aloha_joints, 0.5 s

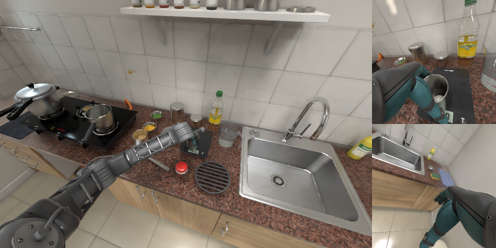R joints 5 140 -41 125 -32 6 157, 398 -497 1038, 0 0 -100, 100 0 0, 96, tips 15 -12 123, 21 106 124, 4 106 125, -13 107 122. L joints 26 46 -23 93 17 -77 88, 627 444 914, 30 -16 -94, -46 -89 0, 96, tips 15 10 124, 21 -102 125, 4 -104 125, -12 -105 122. Torso joints 366. Base. Head 47 42. Camera 217 61 1537, 51 54 -67, 73 -68 0
[0.455, 0.807, -0.393, 1.626, 0.300, -1.349, 1.532, 1.00, 0.015, 0.010, 0.124, 0.021, -0.102, 0.125, 0.004, -0.104, 0.125, -0.012, -0.105, 0.122, 0.090, 2.446, -0.722, 2.189, -0.564, 0.113, 2.748, 1.00, 0.015, -0.012, 0.123, 0.021, 0.106, 0.124, 0.004, 0.106, 0.125, -0.013, 0.107, 0.122, 0.366, 0.000, 0.000, 0.000, 0.817, 0.737]

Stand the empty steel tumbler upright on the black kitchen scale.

[0.458, 0.806, -0.393, 1.624, 0.301, -1.350, 1.529, 0.63, 0.015, -0.010, 0.124, 0.021, -0.082, 0.125, 0.004, -0.082, 0.125, -0.012, -0.082, 0.122, 0.090, 2.446, -0.722, 2.189, -0.564, 0.113, 2.748, 1.00, 0.015, -0.012, 0.123, 0.021, 0.106, 0.124, 0.004, 0.106, 0.125, -0.013, 0.107, 0.122, 0.366, 0.000, 0.000, 0.000, 0.817, 0.737]
